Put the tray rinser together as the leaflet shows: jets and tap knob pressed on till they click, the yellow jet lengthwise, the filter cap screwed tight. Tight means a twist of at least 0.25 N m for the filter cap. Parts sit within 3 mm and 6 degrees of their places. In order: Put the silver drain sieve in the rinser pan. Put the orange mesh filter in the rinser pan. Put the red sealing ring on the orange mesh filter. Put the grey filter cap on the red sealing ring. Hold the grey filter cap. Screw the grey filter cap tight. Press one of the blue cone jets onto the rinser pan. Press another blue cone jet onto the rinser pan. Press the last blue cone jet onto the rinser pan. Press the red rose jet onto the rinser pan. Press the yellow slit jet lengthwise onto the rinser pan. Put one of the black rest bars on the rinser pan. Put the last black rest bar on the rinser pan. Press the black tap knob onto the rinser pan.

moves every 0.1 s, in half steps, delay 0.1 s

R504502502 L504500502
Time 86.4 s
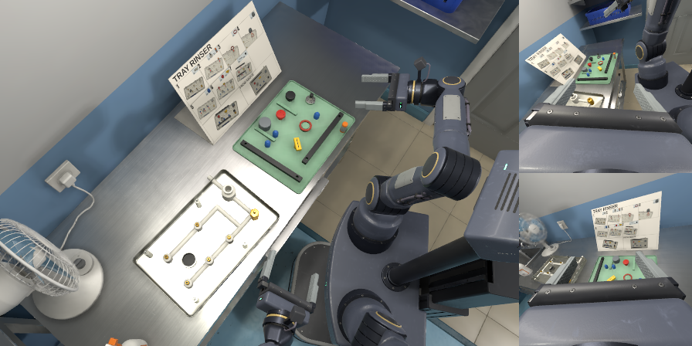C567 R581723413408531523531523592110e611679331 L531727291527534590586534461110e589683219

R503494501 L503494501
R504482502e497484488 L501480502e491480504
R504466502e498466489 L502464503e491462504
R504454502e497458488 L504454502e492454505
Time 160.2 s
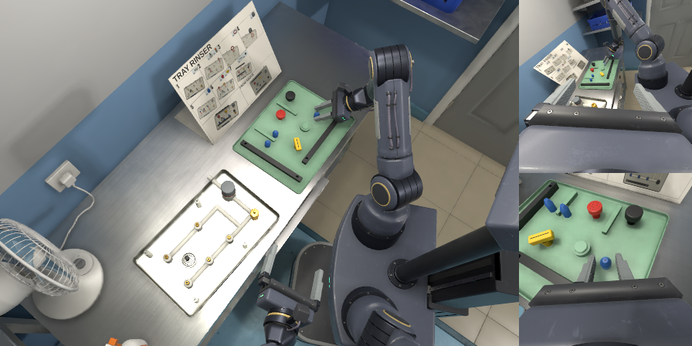C567 R563800441426567507509500600036e593690409 L531711291527534590586534461110e589668219

hold
R503502501
hold
hold
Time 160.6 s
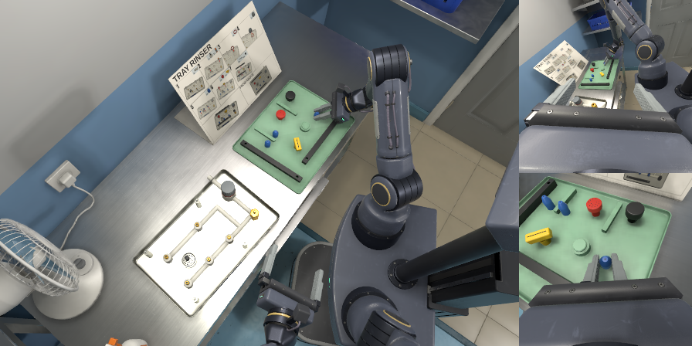C567 R563800441426567507509500600021e592690410 L531711291527534590586534461110e589668219

hold
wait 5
R501474502500498500500
R498444497500494500500
R485420488501486502500
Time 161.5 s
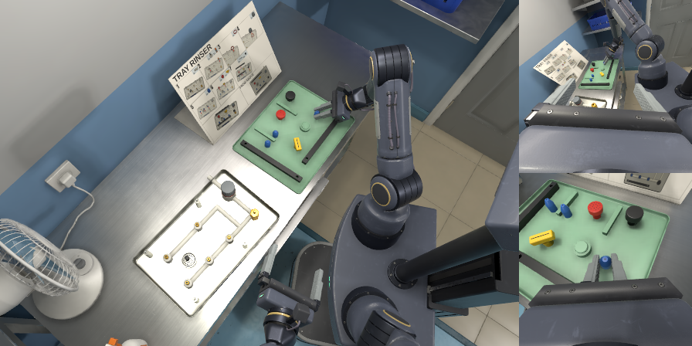C567 R563796441426567506508500600021e593689408 L531711291527534590586534461110e589668219

R469414477499480503500
R450424466498476501500
R433442455500476500500
R419462447500478500500
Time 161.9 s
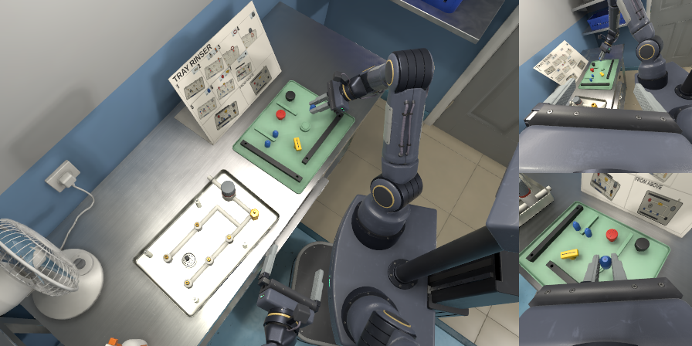C567 R554779434426567495493500600021e598677396 L531711291527534590586534461110e589668219

R417478444498480501500
R416490442498480501500
R416498440500482500500
R419500433500482500500
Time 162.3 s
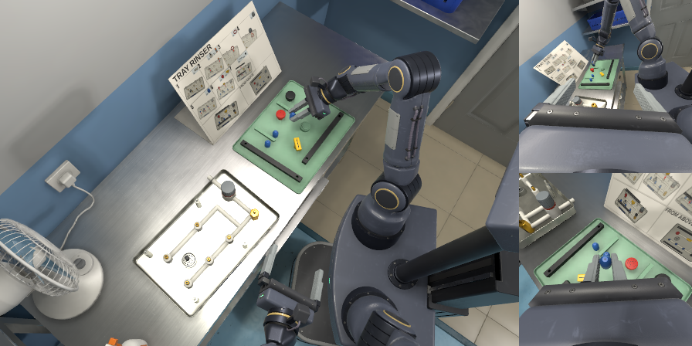C567 R535775421427567483478500597021e599673389 L531711291527534590586534461110e589668219

R424500425501482502500
R429500422501482502500
R435500421500482500500
R437500417498482501500
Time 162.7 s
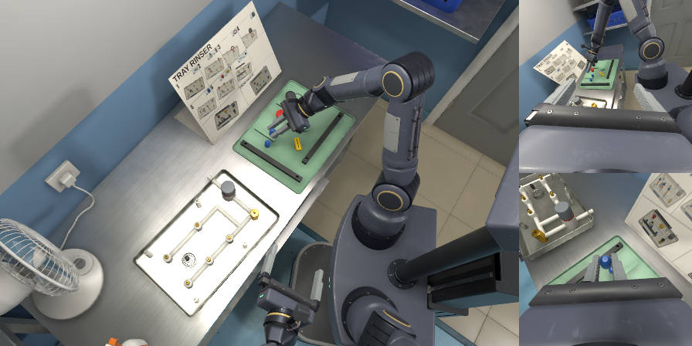C567 R518775404430567474465500594021e595673388 L531711291527534590586534461110e589668219

R441502415498482501500
R444502412500482500500
R444500410500482500500
R446500409500482500500
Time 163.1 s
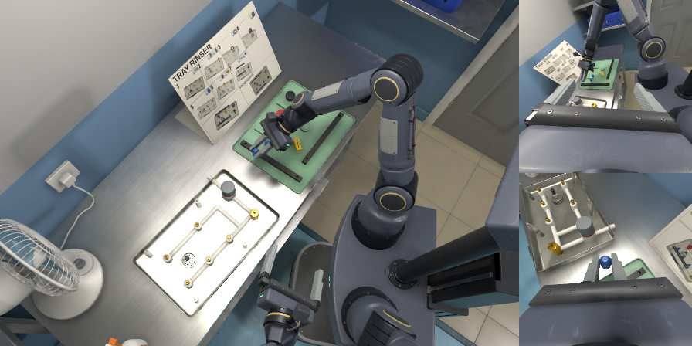C567 R505775385435567464452500588021e589674386 L531711291527534590586534461110e589668219

R449500409498482501500e449508480
R451498408498482501500
R453498409501484502500
R454500406501484502500
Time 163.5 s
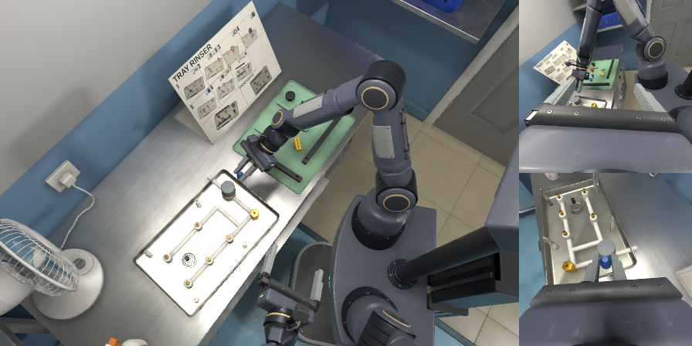C567 R493775364440567455440500580021e580675383 L531711291527534590586534461110e589668219

R457500407498482501500
R457500404498482501500
R458500405500484500500
R457500404500484500500
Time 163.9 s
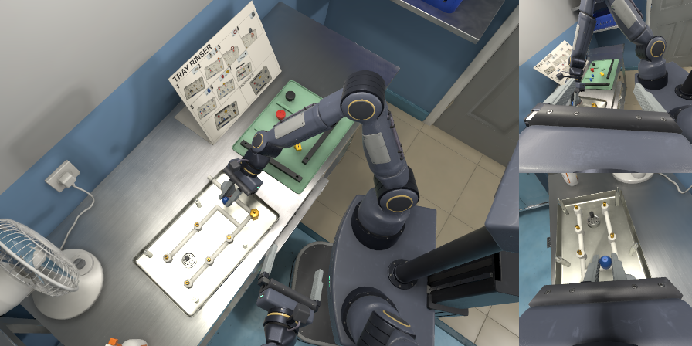C567 R483775343447567448430500572021e570678377 L531711291527534590586534461110e589668219

R458500405500482500500
R457500404498482501500
R460498407498484501500
R460498407501484502500
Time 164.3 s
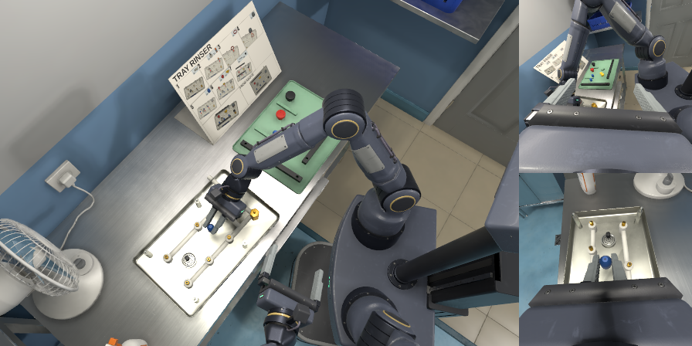C567 R473775321454567441422501562021e559681368 L531711291527534590586534461110e589668219

R460502407501482502500
R460506407498482501500
R462512415498486501500
R465522420498486501500
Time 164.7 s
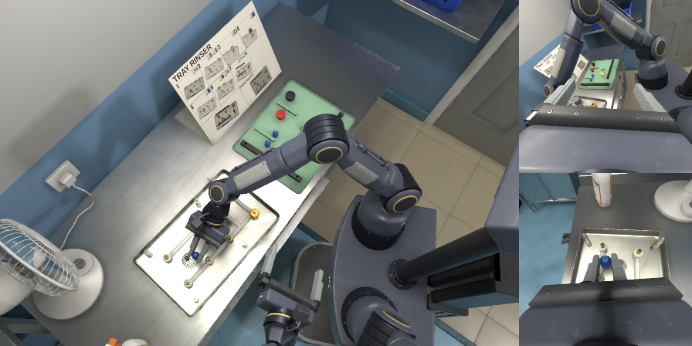C567 R463776300462567436414501551021e549688355 L531711291527534590586534461110e589668219

R471534428500488500500
R481544453500492500500
R492546477499496503500
R498530494499498503500
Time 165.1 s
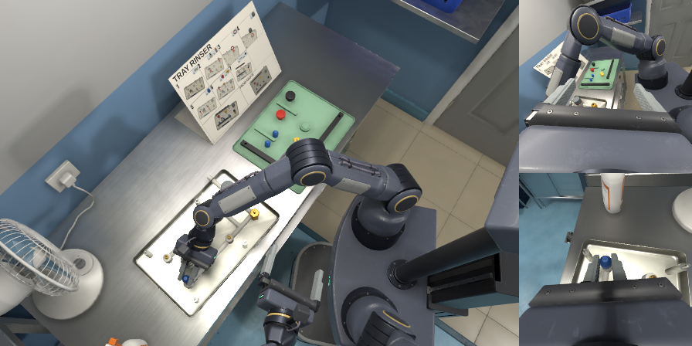C567 R457784287468567433410501544021e540698346 L531711291527534590586534461110e589668219

hold
hold
hold
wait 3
R504496502
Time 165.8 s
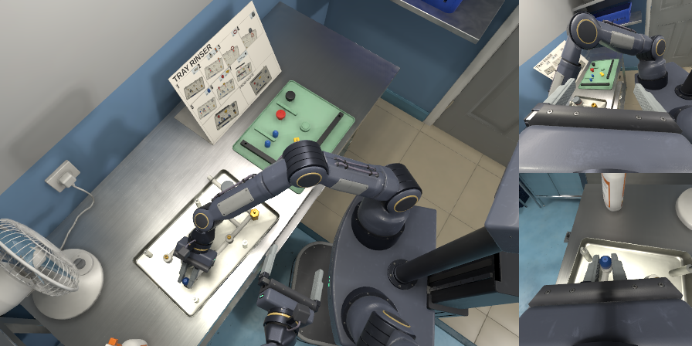C567 R457786286467567433410500544021e538701346 L531711291527534590586534461110e589668219

hold
hold
hold
R503508501e491516482
R503516501
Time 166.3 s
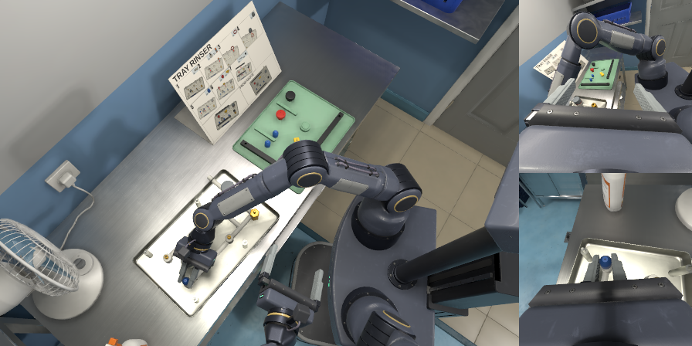C567 R457786286467567433410500544021e538700346 L531711291527534590586534461110e589668219

R503518501
R502518503500500500500
R502518503
R504522502
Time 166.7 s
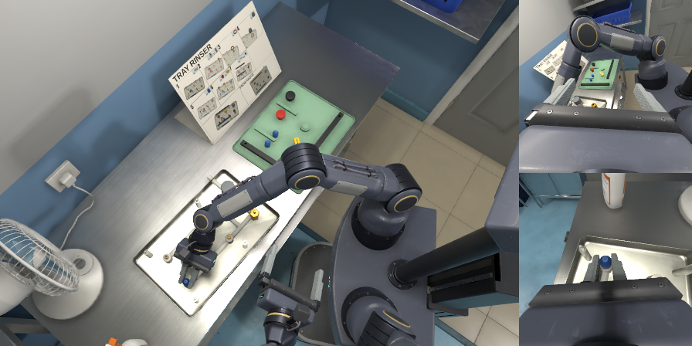C567 R457789286468567433410500543021e537702345 L531711291527534590586534461110e589669219

R502524503
R502528503
R502514503
R502502503
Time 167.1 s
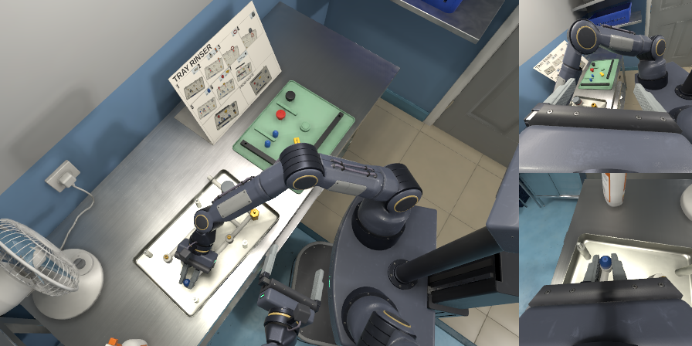C567 R457791286467566432410500543021e536704346 L531711291527534590586534461110e589668219

R504500502
hold
R504498502
hold
R504498502500500500512
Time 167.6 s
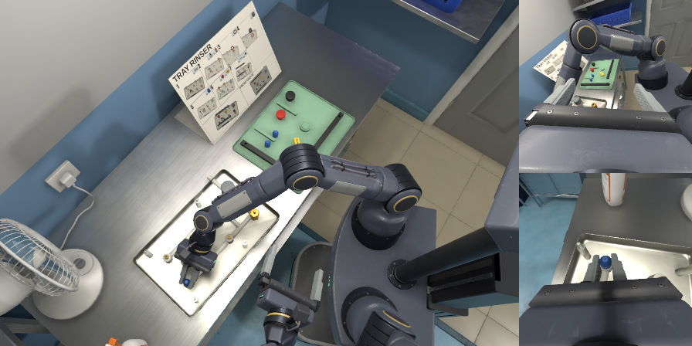C567 R457791286468567433410500543021e536704345 L531711291527534590586534461110e589669219

hold
hold
hold
hold
hold
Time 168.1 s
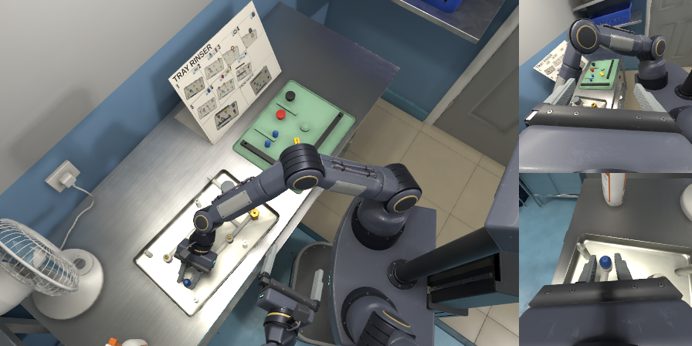C567 R457791286468567433410500543033e537703345 L531711291527534590586534461110e589669219

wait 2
R504472507500502500500
R510442515500506500503
R524432541500510500500
R538442571500514500500
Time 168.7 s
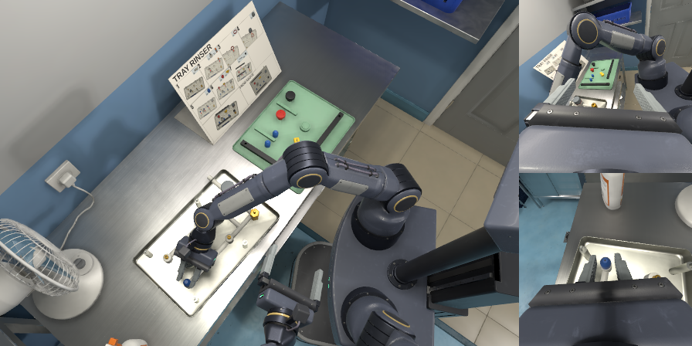C567 R458785287466567434411500545033e540699345 L531711291527533590586534461110e589669219

R547456591500514500500
R553474597500514500500
R554488599500512500500
R554494599500510500500
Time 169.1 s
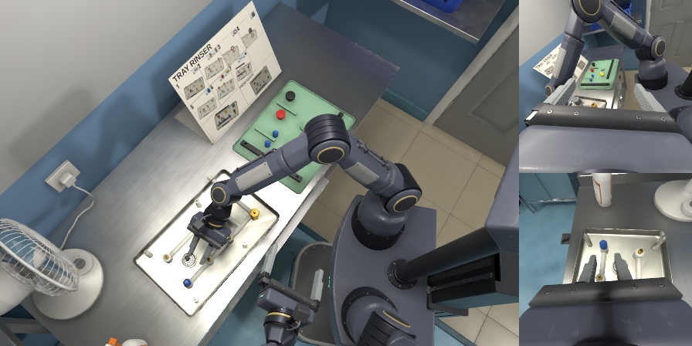C567 R467775305459567438416500554036e551686357 L531711291527533590586534461110e589669219

R554498596499510498500
R555500598499512498500
R555500600500512500500
R555502600502510499500e537484531
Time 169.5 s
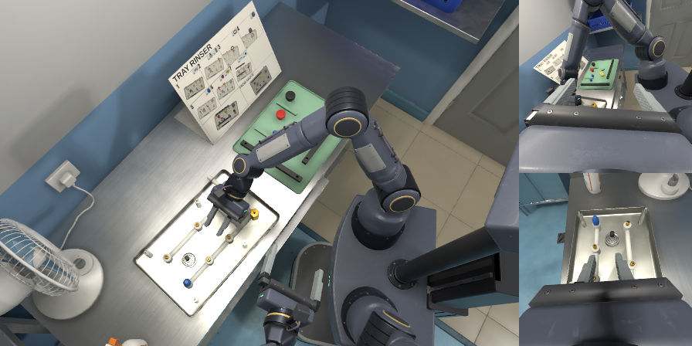C567 R478774326454567441421500562036e562680370 L531711291527533590586534461110e589669219

R555502598502510499500e535486525
R556502599500510500500
R555502600500510500500
R554502599500512500500
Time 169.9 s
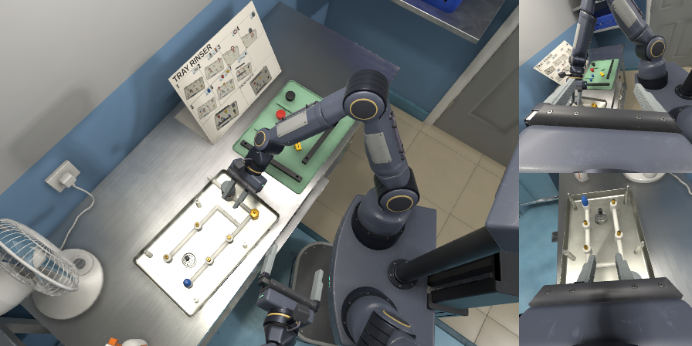C567 R489774348449567445427500568036e572676378 L531711291527533590586534461110e589668219

R555500600500512500500
R555500600500510500500
R555502600499510498500
R555502598499512498500
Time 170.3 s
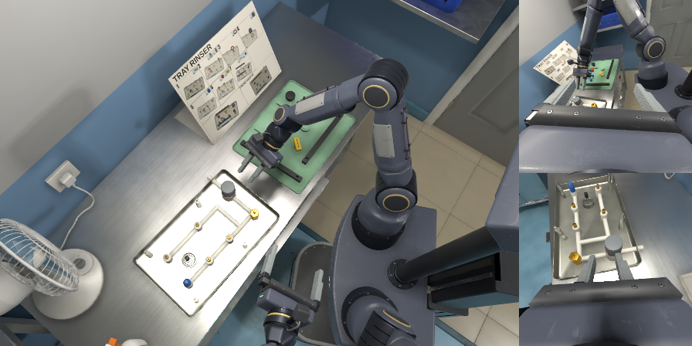C567 R501774369445567450433500574036e582675384 L531711291527533590586534461110e589668219

R555500600502512499500
R554500599502510499500
R554502599500510500500
R554504599500512500500
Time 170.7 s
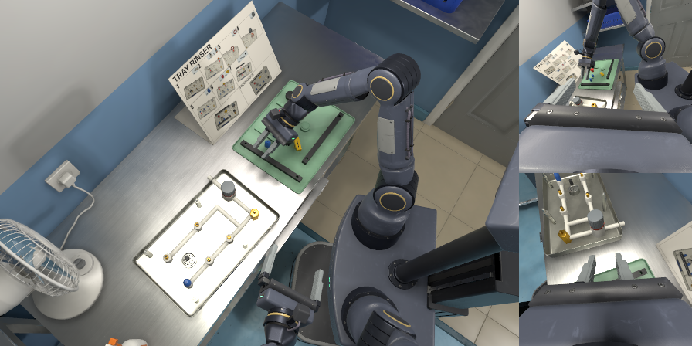C567 R512774390441567455439500579036e588675388 L531711291527533590586534461110e589668219

R552510592500510500500
R551518591500510500500
R546532582500510500500
R538542571500508500500
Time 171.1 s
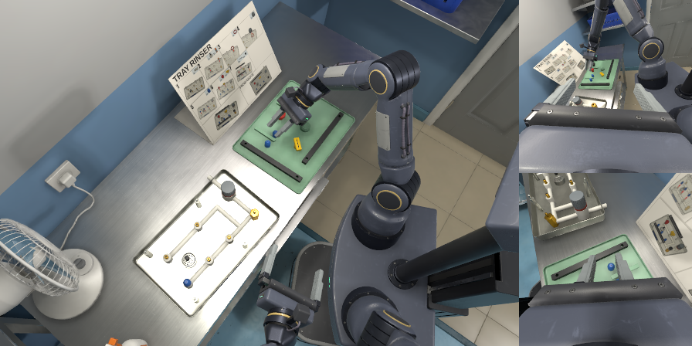C567 R523776411438567460446500584036e588678393 L531711291527533590586534461110e589668219

R526550548500506500500
R516552525
R508534512
R503512505
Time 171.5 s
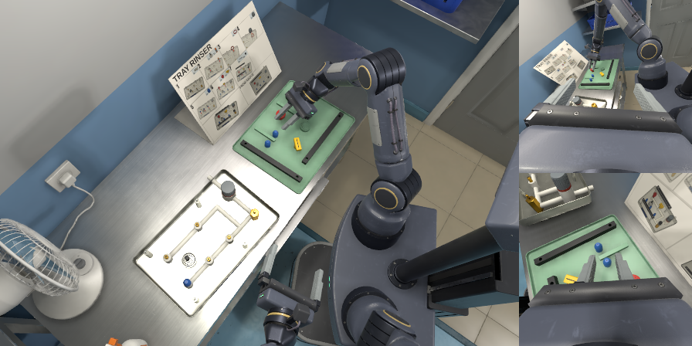C567 R529786422436567463450500586036e584685401 L531711291527534590586534461110e589668219

hold
hold
hold
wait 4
R491514494
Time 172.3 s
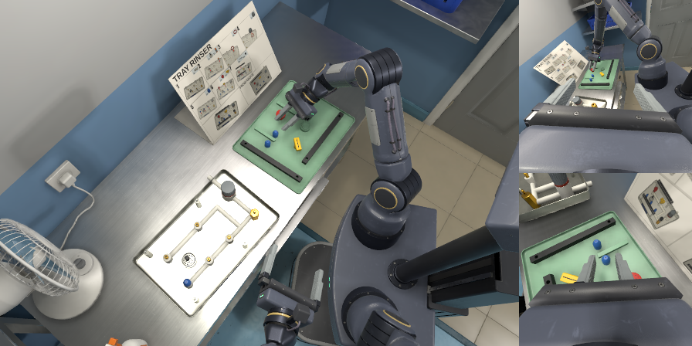C567 R529788422436567463450500586036e584686402 L531711291527534590586534461110e589668219

R481528489
R481536489
R487538491
R495536496e474522507
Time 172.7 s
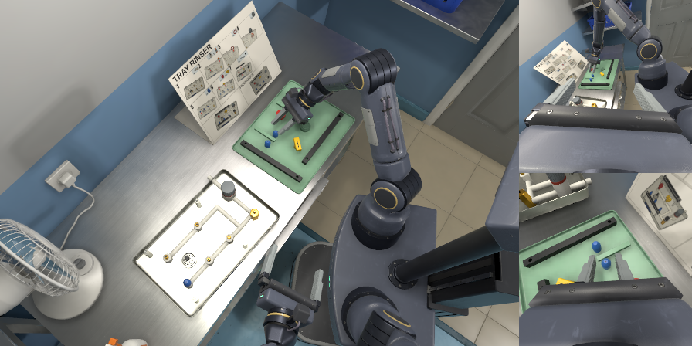C567 R525793420436567463450500586036e581688403 L531711291527534590586534461110e589668219

R499532498500500500464
R501518502
R502508503
hold
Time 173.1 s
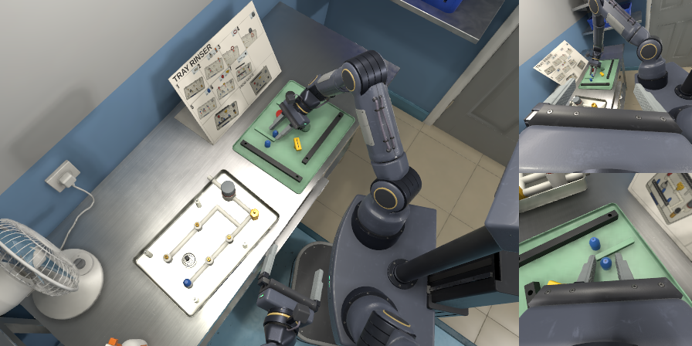C567 R524799419436567463450500586036e577692405 L531711291527534590586534461110e589668219

hold
hold
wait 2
R502470499
R500438493500496500500
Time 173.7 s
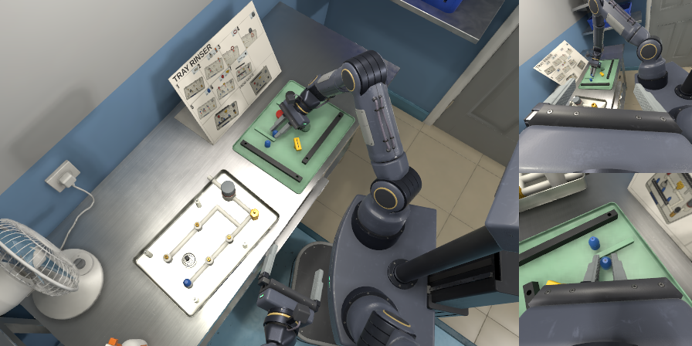C567 R524799420436568463450500586021e577692405 L531711291527534590586534461110e589668219

R491420475500492500500
R483420454500490500500
R471432433500488500500
R463448417498488501500
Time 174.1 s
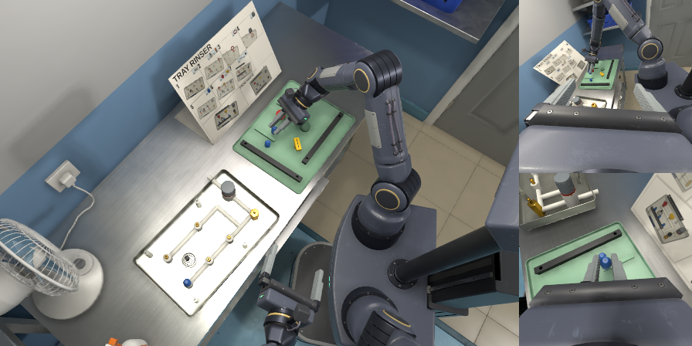C567 R522784414438568460446500584021e583682397 L531711291527533590586534461110e589668219

R458468405498488501500
R456480402498490501500
R456490402500490500500
R457496404500490500500
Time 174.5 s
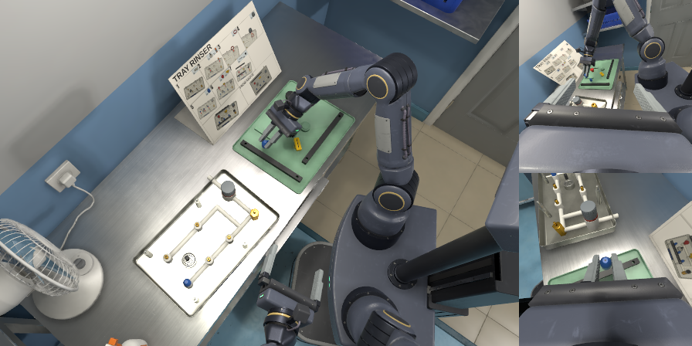C567 R513775394442567455439500579021e586676388 L531711291527534590586534461110e589668219

R457500399498490501500
R457500399498492501500
R455500400500492500500
R456500402501492502500
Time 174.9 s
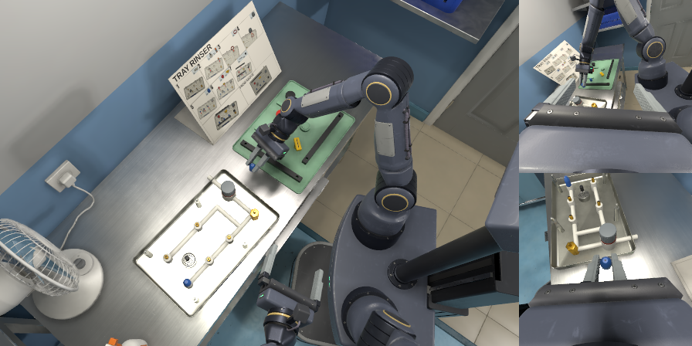C567 R503775372445567450433501575021e583675384 L531711291527534590586534461110e589668219

R457500404501492502500
R457500404500490500500
R456500402498490501500
R458500401498492501500
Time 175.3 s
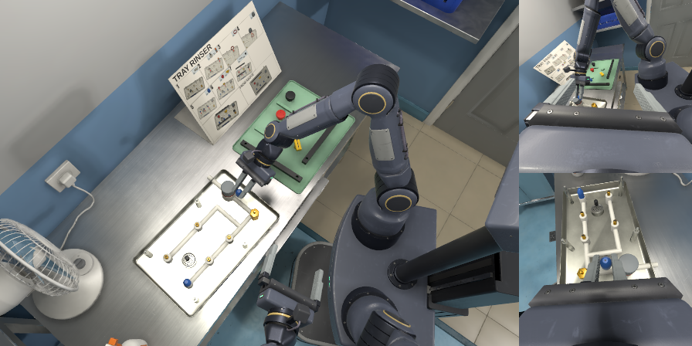C567 R493775350449568447428500570021e575676379 L531711291527534590586534461110e589668219

R457498404500492500500e444512450
R457500404500492500500
R457504404501492502500
R461508409499492503500
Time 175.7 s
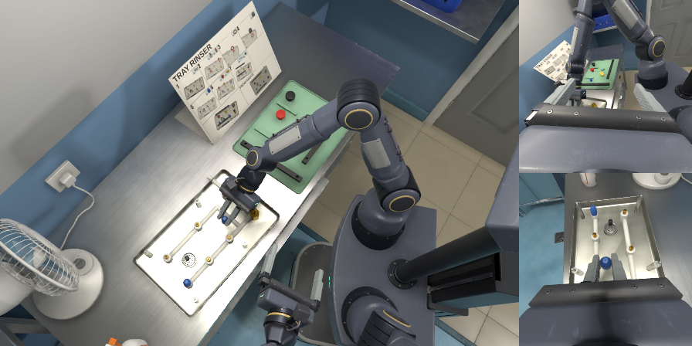C567 R482775327453568444424501565021e565678370 L531711291527534590586534461110e589668219

R463518412498492501500
R468528423498494501500
R476538444500496500500
R487542468500498500500
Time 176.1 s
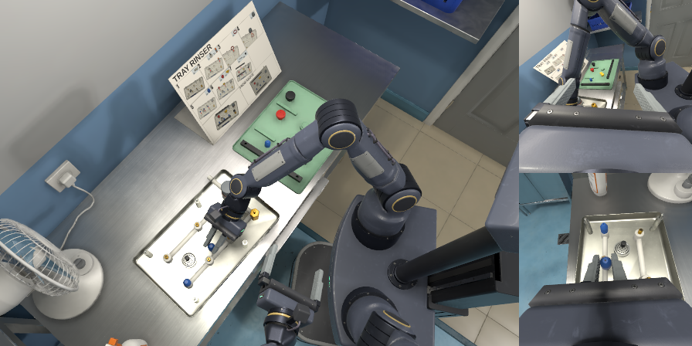C567 R474779308456567441420500560021e554684361 L531711291527534590586534461110e589668219

R495528489
hold
hold
R506500501
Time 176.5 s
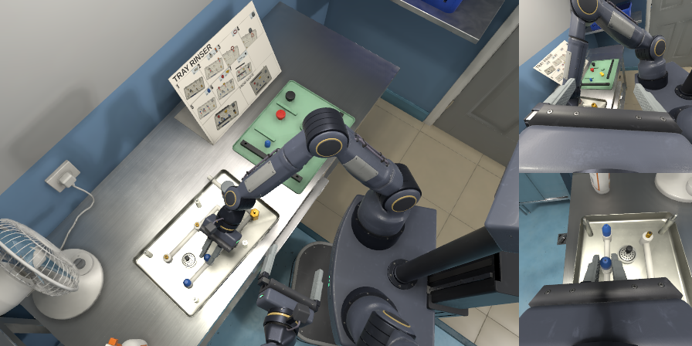C567 R471785304456568441420500560021e549688360 L531711291527534590586534461110e589668219

R504502502
R504508502
R503516501
R503520501
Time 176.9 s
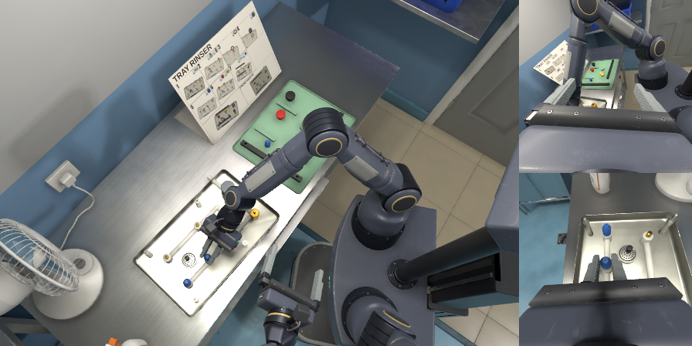C567 R472785303456568441420500559021e549689360 L531711291527534590586534461110e589668219

R502518503
R504518502
R504522502
R504526502
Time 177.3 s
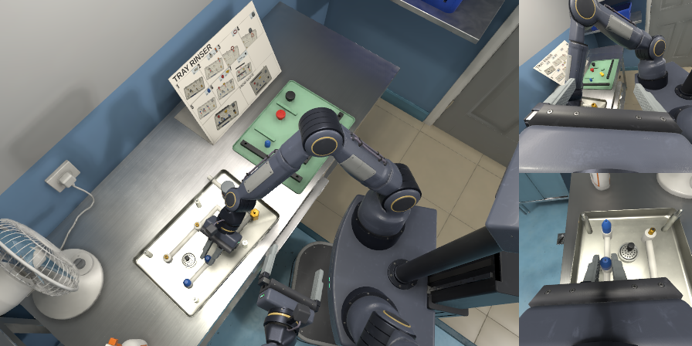C567 R472789303456567440420500559021e547691362 L531711291527534590586534461110e589668219

R504528502
R504512502
R504502502
R504500502
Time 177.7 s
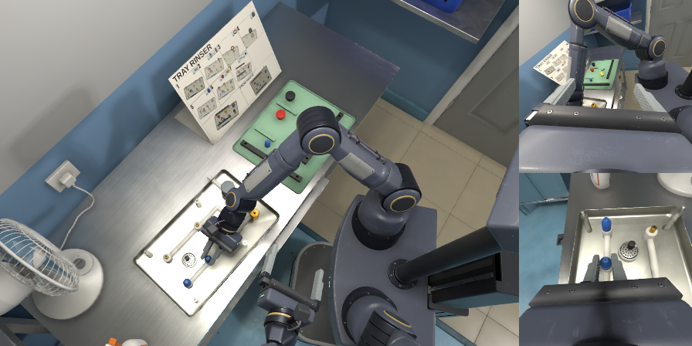C567 R472790303456566440419500559021e546693363 L531711291527534590586534461110e589668219

hold
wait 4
R504498502
hold
hold
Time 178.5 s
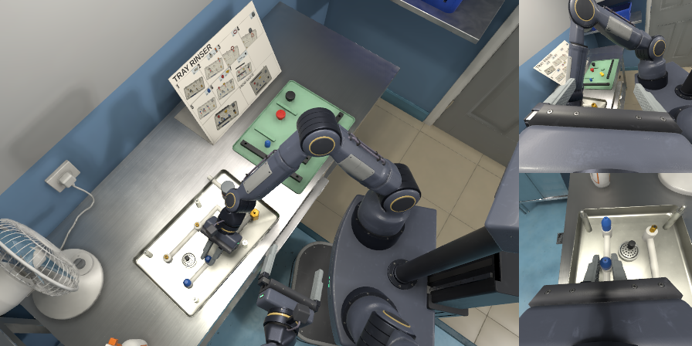C567 R472790303456567441420500559021e546692362 L531711291527534590586534461110e589668219

R504498502501500502512
hold
R504498502500500500500
hold
hold
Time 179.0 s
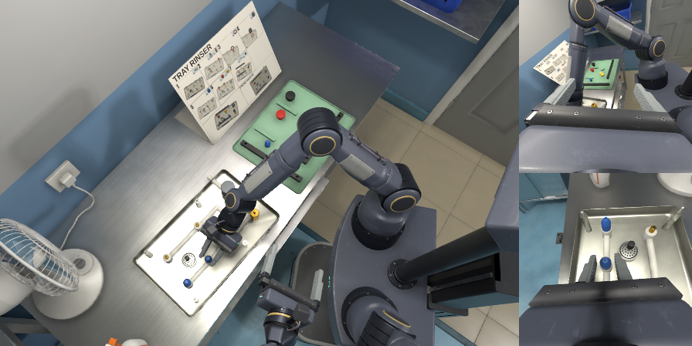C567 R472790303456568441420500559033e546692362 L531711291527534590586534461110e589668219

hold
hold
R507472507500502500500
R512444519500504500503
R525436546500508500500
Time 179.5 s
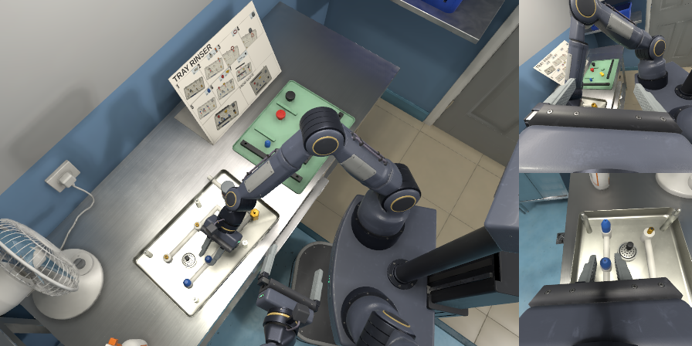C567 R472786305456568441420500560033e548690361 L531711291527534590586534461110e589668219

R538450573500512500500
R544464595500512500500
R546480598500510500500
R550490601500510500500
